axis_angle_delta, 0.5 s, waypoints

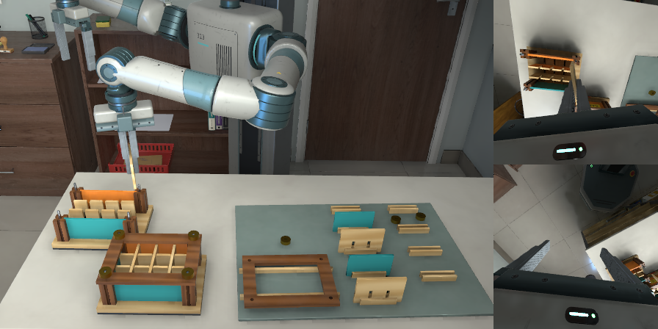R 453 -271 311, 0 0 -100, 0 100 0, 128. L 621 174 186, -1 1 -100, -81 59 1, 5. Base. Camera 1204 1005 801, -66 -53 -52, -63 77 1

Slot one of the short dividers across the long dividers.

right position: 0.0 -0.1 0.0
left position: 9.0 -9.4 -0.9; rotation: -0.01 -0.07 -1.00 15.6; gripper: 0.0
base: 0.0 0.0 0.0
